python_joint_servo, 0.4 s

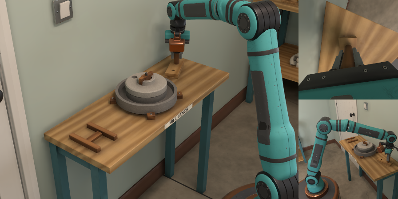R joints 34 18 92 0 70 -149, 692 -429 61, 0 0 -100, -91 -42 0, 27. Base. Camera -127 1280 994, 42 -74 -53, -87 -49 0
arm.servo_j([0.597, 0.316, 1.597, 0.002, 1.222, -2.604])
arm.gripper.move(0.027)
base.move(0.000, 0.000, 0.000)

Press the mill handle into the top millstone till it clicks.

arm.servo_j([0.576, 0.287, 1.558, 0.002, 1.292, -2.641])
arm.gripper.move(0.000)
